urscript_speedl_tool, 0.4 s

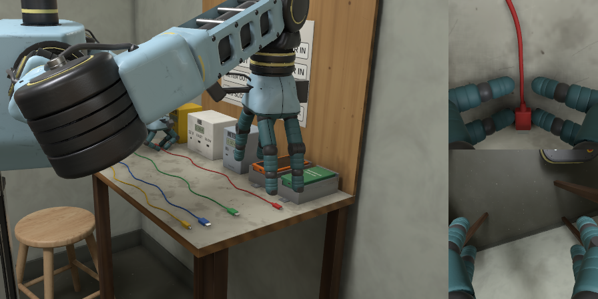R 66 237 641, 0 100 0, -29 0 96, 112, tips 19 -66 131, 19 66 131, -19 66 131, -19 -66 131. L -207 528 1550, 3 100 -3, -81 1 -59, 14, tips 19 15 109, 19 -15 109, -19 -16 107, -19 16 107. Base. Camera 520, 1 32 95, 100 -2 0

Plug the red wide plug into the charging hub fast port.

speedl(in_tool([-0.001, 0.000, 0.000, 0.00, 0.00, 0.00]), a=5) # right
rq_move(0) # right
set_thumb([0.000, 0.000, 0.000]) # right
set_index([0.000, 0.000, 0.000]) # right
set_middle([0.000, 0.000, 0.000]) # right
set_ring([0.000, 0.000, 0.000]) # right
speedl(in_tool([0.000, 0.000, 0.000, 0.00, 0.00, 0.00]), a=5) # left
rq_move(255) # left
set_thumb([0.000, -0.014, 0.000]) # left
set_index([0.000, 0.013, 0.000]) # left
set_middle([0.000, -0.005, 0.000]) # left
set_ring([0.000, 0.007, 0.002]) # left
set_base([0.000, 0.000, 0.000])
